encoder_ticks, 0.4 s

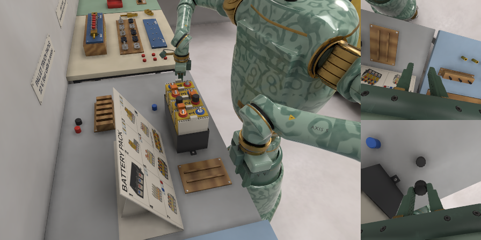R joints 58 84 -85 141 -145 87 63, 265 -324 91, 1 0 -100, -45 -89 0, 26. L joints 119 70 -118 129 121 -96 77, 364 301 216, 0 0 -100, 17 99 0, 32. Torso joints 354. Base. Camera 675 588 772, -30 -67 -68, -91 40 1
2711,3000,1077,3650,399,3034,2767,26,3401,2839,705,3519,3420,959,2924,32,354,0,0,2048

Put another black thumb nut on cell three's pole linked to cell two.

2815,2967,1140,3679,474,3182,2376,0,3401,2839,705,3520,3420,959,2925,32,354,0,0,2048
